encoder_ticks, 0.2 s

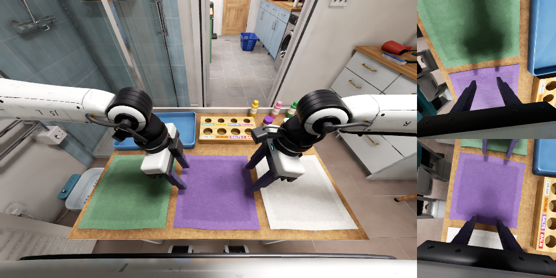R joints 101 53 -105 131 -86 69 -12, 336 -136 67, 0 22 -98, 100 -2 0, 60. L joints 101 40 -105 126 -86 66 -8, 341 77 66, -1 -22 -98, 100 -3 -1, 60. Torso joints 288. Base. Head 0 50. Camera 147 0 473, 64 0 -76, 0 -100 0
3198,2648,852,3538,1066,2829,1908,60,3195,2504,858,3479,1075,2804,1960,60,288,0,0,2048,2047,2616

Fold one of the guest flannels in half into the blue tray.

3172,2631,840,3534,1029,2809,1928,60,3172,2488,845,3476,1039,2787,1978,60,288,0,0,2048,2047,2616
